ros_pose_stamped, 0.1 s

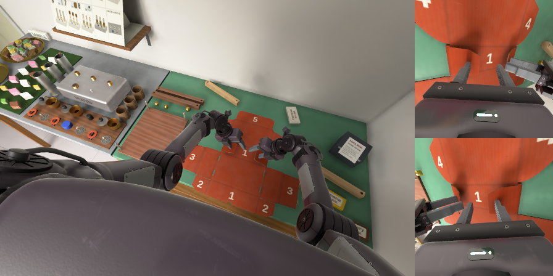R 561 -49 49, 6 49 -87, 0 -87 -49, 50. L 560 44 49, 7 -49 -87, 0 -87 49, 60. Base. Camera 125 24 838, 47 18 -86, 36 -93 0
right_pose: {position: {x: 0.5608, y: -0.0492, z: 0.0493}, orientation: {x: -0.966, y: 0.007, z: -0.032, w: 0.256}}
right_gripper: {position: 0.0501}
left_pose: {position: {x: 0.5597, y: 0.0444, z: 0.0493}, orientation: {x: 0.967, y: 0.010, z: 0.031, w: 0.253}}
left_gripper: {position: 0.0605}
base: {forward: 0.0000, left: 0.0000, turn_left: 0.000}

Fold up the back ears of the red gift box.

right_pose: {position: {x: 0.5569, y: -0.0473, z: 0.0453}, orientation: {x: -0.965, y: 0.006, z: -0.035, w: 0.259}}
right_gripper: {position: 0.0498}
left_pose: {position: {x: 0.5556, y: 0.0409, z: 0.0474}, orientation: {x: 0.966, y: 0.008, z: 0.034, w: 0.256}}
left_gripper: {position: 0.0500}
